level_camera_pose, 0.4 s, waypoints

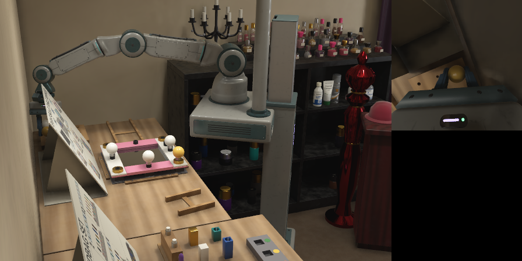R -570 702 1743, 0 98 -22, -100 0 -3, 36. Base. Camera 760, 0 37 93, 100 0 0
R357676686500598478400500497036 B500500500

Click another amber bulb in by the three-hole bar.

R375661697498598479400500507000
